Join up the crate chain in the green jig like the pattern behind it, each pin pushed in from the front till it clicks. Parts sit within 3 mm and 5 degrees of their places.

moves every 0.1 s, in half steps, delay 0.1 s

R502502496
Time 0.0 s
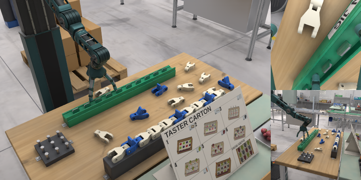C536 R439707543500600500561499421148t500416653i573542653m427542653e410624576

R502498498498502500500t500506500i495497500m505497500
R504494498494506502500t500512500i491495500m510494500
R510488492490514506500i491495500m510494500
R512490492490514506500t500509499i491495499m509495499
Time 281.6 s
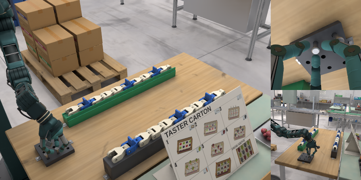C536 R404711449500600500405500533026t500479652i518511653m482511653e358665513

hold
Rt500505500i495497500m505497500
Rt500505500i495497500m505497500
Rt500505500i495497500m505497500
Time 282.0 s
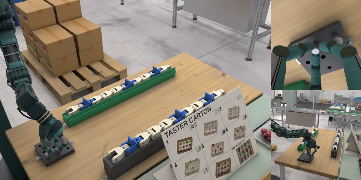C536 R404711449500600500405500533014t500484652i513508653m486508653e358665513

Rt500501500i497499499m502499499
Rt500505497i492495495m508495495
Rt500510494i486492490m514492491
Rt500513492i483490488m517490489
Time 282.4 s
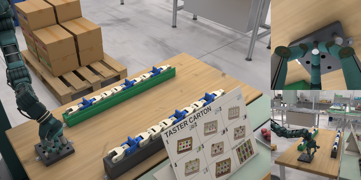C536 R404711449500600500405500533011t500486653i512507653m488507653e358665513

Rt500513493i484491490m516491490
hold
Rt500512494
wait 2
R500494500
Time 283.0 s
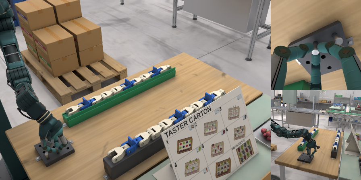C536 R404711449500600500405500533010t500486652i511506652m488507652e358665513

R500486500
R500474500
R500464504
R502458512494496500500
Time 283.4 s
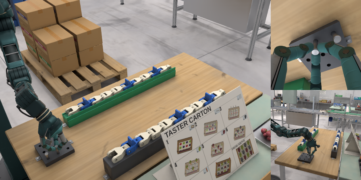C536 R404708449500600500405500533010t500486652i511506652m488507652e358664512

R505458524486492500500
R507470544478490499500
R509482558474486499500
R508490568470484499500
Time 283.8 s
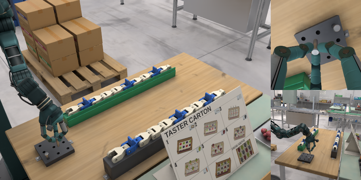C536 R405701453500600490404503528010t500486652i511506652m488507652e358671516

R506490570466484499500
R506492570466484499500
R506490570466484499500
R506490570468484499500
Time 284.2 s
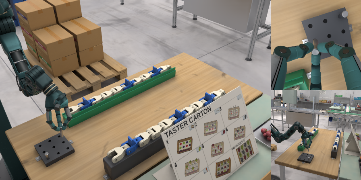C536 R407699467504595468402509515010t500486652i511506652m488507652e358688530

R504492570468484499500
R504492570468484497500
R502492572468484497500i486491491m515490490
R502492572466484497500m515490490
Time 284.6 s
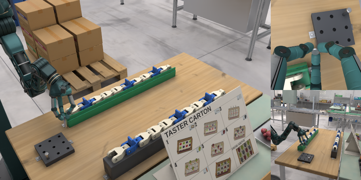C536 R408696483511582444401513499010t500486652i511506652m488507652e356700544

R502494574466484497500m515490490
R500496576466484497500m515490490
R500496576466482497500m515490490
R498498576466482499500m515490490
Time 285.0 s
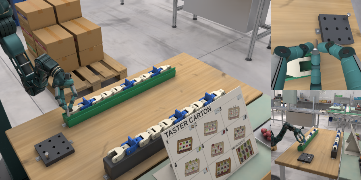C536 R408695498521566428402513484010t500486652i511506652m489507652e349710560

R498502576468482499500m515490490
R498504576468482497500i486491491m515489490
R498506574468482497500i486491491m515489490
R500512574468480499500i486491491m515489490
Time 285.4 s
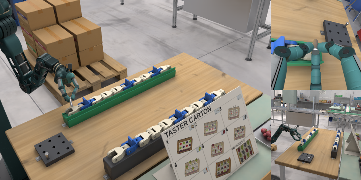C536 R408694514532547417405509469010t500486652i511506652m489507652e335716575

R502516572466480499500i486491491m515489490
R506522566468480499500i486491491m515489490
R511526562468480499500i486491491m515489490
R519534554468478499500i486491491m515489490
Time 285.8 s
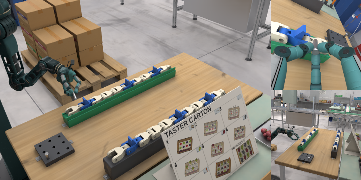C536 R409697528544527414411500455010t500486652i511506652m489507652e317718584

R525542549468478499500i486491491m515489490
R533548539470480501500i486491491m515489490
R537548531472482501500i486491491m515489490
R532540519478486499500i486491492m515489490
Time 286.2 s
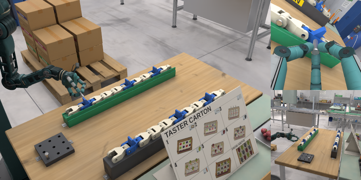C536 R416705538556508417418488444010t500486652i511506652m489507652e306716585

R522528511486492500500i486491492m515489490
R512514504492496500500i486491492m515489490
Ri486491491m515489490
Ri486491491m515489490
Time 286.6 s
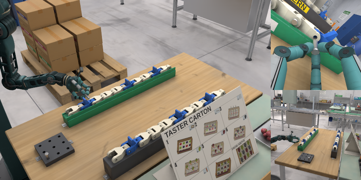C536 R420710540560499420421482441010t500486652i511506652m489507652e306716585

Ri486491491m515489490
Ri486491491m515489490
R502500498i486491491m515489490
R504500494i486491491m515489490
R508500490i486491491m515489490
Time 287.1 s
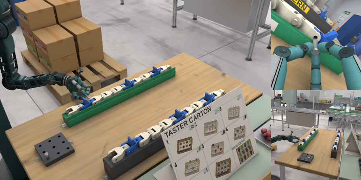C536 R420710539560500420421482441010t500486652i511506652m489507652e307716585

R510498486500502500500i486491491m515489490
R510498486i486491491m515489490
R510500486i486491491m515489490
R510502486i486491491m515489490
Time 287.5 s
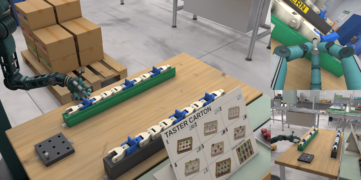C536 R422710537560499420421482441010t500486652i511506652m489507652e309717585

R510500486i486491491m515489490
R512500484i486491491m514488490
R512500482i486490491m514488490
R510500486i486490491m514488490
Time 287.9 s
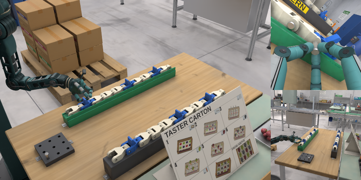C536 R424710534560500420421482441010t500486652i511506652m489507652e312717585

R506500492i486490491m514488490
R504500496i486490491m514488490
Ri486490492m514488491
Ri486490492m514488491
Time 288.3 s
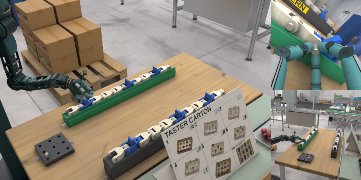C536 R426710532560499420421482441009t500486652i511506652m489507652e314717585

Ri486490492m514488491
Rt500509495i489493493m511491493
Rt500503499i496497498m504497498
Rt500499500i501500500m499500500
Rt500499500i501501500
Rt500498500i502501500m499501500
Rt500498500i502501500m498501500
R500500498t500496500i503502500m497502500
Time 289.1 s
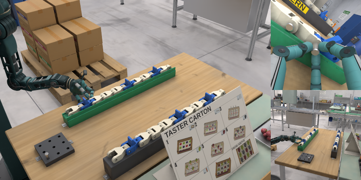C536 R426710532560500420421482441014t500484652i513507653m487508652e314717585

Rt500498500
Ri503502500
Rt500499500
R500500502m499501500
R496500506
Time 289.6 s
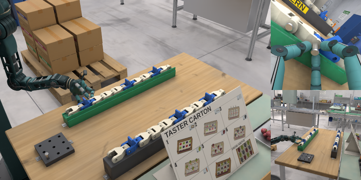C536 R426710532560499420421482441021t500481652i516509653m484509652e314717585

R490500512498500504500
R488498514490500514500
R490496514483500522500t500502500i497498500m502499500
R492496512479498528500t500504500i495497500m504498500
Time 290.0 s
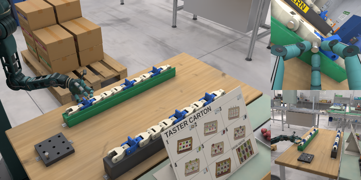C536 R424710534560500420422477442022t500480652i517510653m483510652e313717585

R492496512479498530500
R494496508481498526500t500504500i495497500m504498500
R496498506488500518500t500504500i495497500m504497500
R498498502494500510500t500504500i495497500m504498500
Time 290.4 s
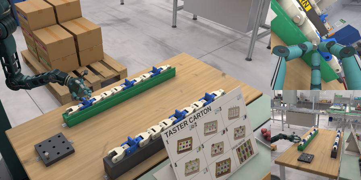C536 R422709536561500421429455446013t500484652i512507653m487508652e312717585

Rt500504500i495497499m504497500
R504500498t500504501i495497500m505497500
R506500494t500504501i496498500
R508500488t500505500m505497500
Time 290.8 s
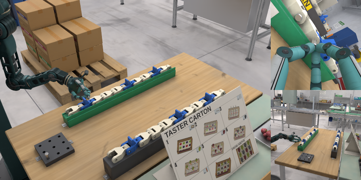C536 R422709536561500421431450447003t500489652i507504653m491505653e313717584

R512500482t500502499i497498499m503498499
R514500480t500505497i493496496m506496497
R517500478
R521500476t500510495i487492492m512493493
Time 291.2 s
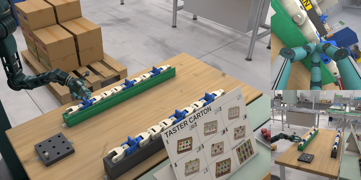C536 R424709534561500420431450447000t500491653i506504654m493504653e315717584

R523500477t500521488i474485480m525486482
R518500480t500530479i464479465m535480467
R514498482i463479463m535480466
hold
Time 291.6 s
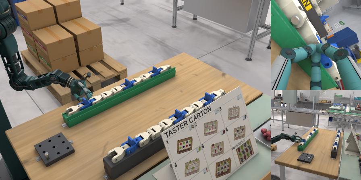C536 R427709531561500420431450447000t500494652i505503653m495503652e318718584

Ri464479464
R510500488m534480467
hold
R508500490
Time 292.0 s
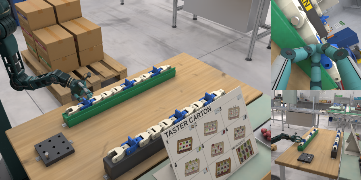C536 R427709530561501421431450447000t500494652i505503653m495503652e319718584

R506500494
R500500500i464479465m534480468
R490498514t500519487i474485477m525486479
R475496525502502500500t500500496i495497492m504497494
R463488523508506498500t500487500i511506499m489506500
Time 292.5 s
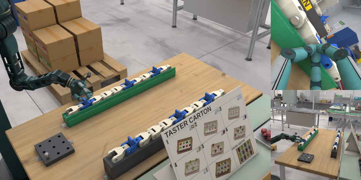C536 R426709531561501420431450447000t500494652i505503653m495503652e317718584

R460480507514512496500t500486501i513507500m487507501
R464470485522518497500
R467464467528522497500
R467462455532522495500
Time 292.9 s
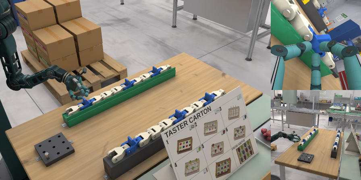C536 R419706534556505417427455448017t500482652i514508652m486508651e314717584

R469464451532524495500
R471468449532524495500
R475470447530524495500
R479476443530524495500
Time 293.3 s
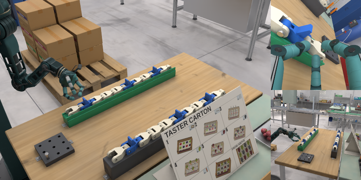C536 R411699523541526412417471453025t500479652i518511652m482511652e323718582

R485482440530524497500
R487486438530524497500
R488490436530524495500
R490494434530524495500
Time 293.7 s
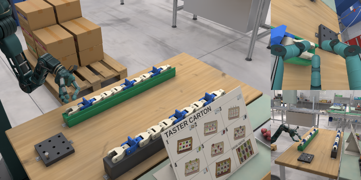C536 R407695511527544414409483462025t500479652i518511652m482511652e336716575

R492498432532524495500
R492500432532524497500
R492502432530522497500
R492504432530522495500
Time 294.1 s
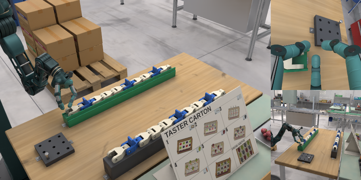C536 R405695497515562423403494476025t500479652i518511652m482511652e348711562

R492506430532522495500
R492506430532522495500
R492506430530522495500
R492506430530524495500
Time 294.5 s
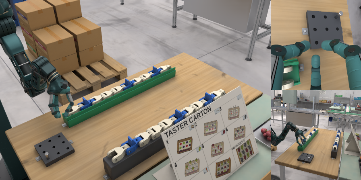C536 R403697483506578437400501491025t500479652i518511652m482511652e354703548

R492506432530522495500
R493506444524518497500
R493504458518514496500
R495504466516512496500
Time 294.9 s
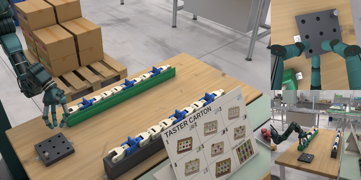C536 R401699469500589455400504508025t500479652i518511652m482511652e356694535

R493504464516512496500
R491506452522516497500
R487506438528520497500
R488508432530522495500
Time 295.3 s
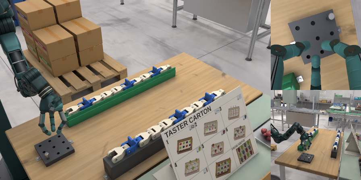C536 R400700463498594465401504516025t500479652i518511652m482511652e356687527

R488508434530522495500
R485508438528522495500
R485506442526520495500
R489506456520516494500
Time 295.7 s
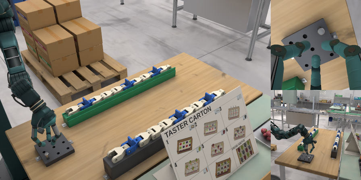C536 R397702448497599490406501534025t500479652i518511652m482511652e355671515

R493504472512510496500
R496504488506504498500
hold
hold
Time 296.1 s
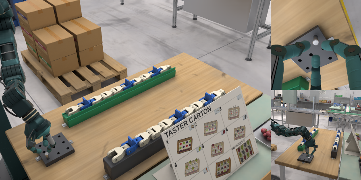C536 R395703442500600501409499542025t500479652i518511652m482511652e354658508

hold
R498506500498500500500
R498512502
R498524502
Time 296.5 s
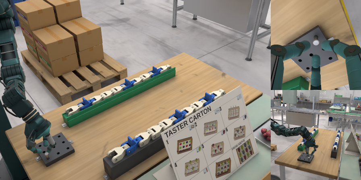C536 R395703442500600501409500542025t500479652i518511652m482511652e354659508

R500532502498502500500
R500534502
R500526500
R500516500
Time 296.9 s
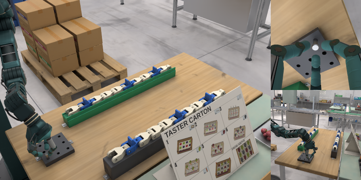C536 R395709442500600499410500543025t500479652i518511652m482511652e353663510

R500510500
hold
hold
Rt500503500i498499500m502499500
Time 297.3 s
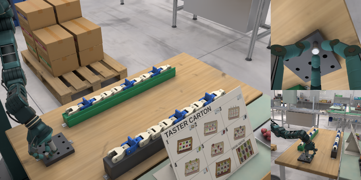C536 R395711442500600499410500543025t500479652i518511652m482511652e353663510

Rt500505500i496497500m504497500
hold
Rt500505500i496497500m505497500
Rt500505500i495497500m505497500
Rt500505500m505497500
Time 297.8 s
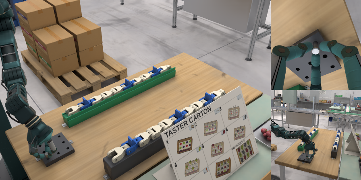C536 R395711442500600499410500543016t500484652i514508653m486508653e353663510

Rt500501499i499499499m501499499
Rt500505497i493496495m507496495
Rt500510494i487492491m513492491
Rt500513493i484491490m517490490
